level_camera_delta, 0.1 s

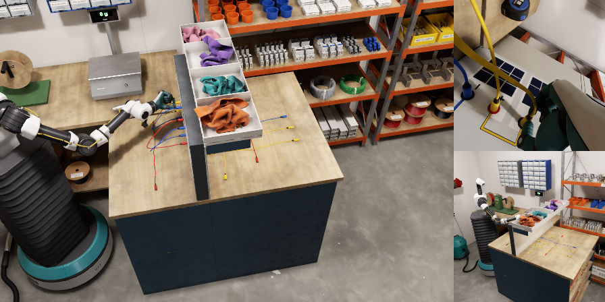R -310 1508 1750, 96 23 18, -19 1 98, 3, tips 19 32 103, 19 58 105, 7 43 64, -10 41 57, -22 41 52. Base. Camera 1691, -2 73 68, 100 3 0

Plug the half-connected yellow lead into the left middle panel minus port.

R487475495496500512501t500500501i500502501m500500502r500500501l501500500 B500500500
